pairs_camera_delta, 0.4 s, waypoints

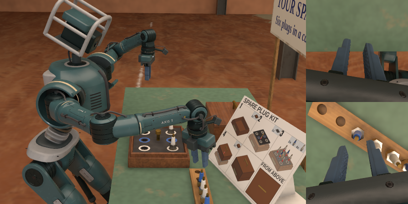R 166 208 1441, 13 86 50, 72 27 -64, 31. L -26 -125 2055, -2 93 37, -22 36 -91, 22. Base. Camera 841, 1 -93 -36

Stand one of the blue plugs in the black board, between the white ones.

R: position x=+7 y=+53 z=+30 rotation rx=-0.3 ry=+0.3 rz=-0.3 | L: position x=+0 y=+0 z=+0 | base forward=+0 left=+0 turn_left=+0.0
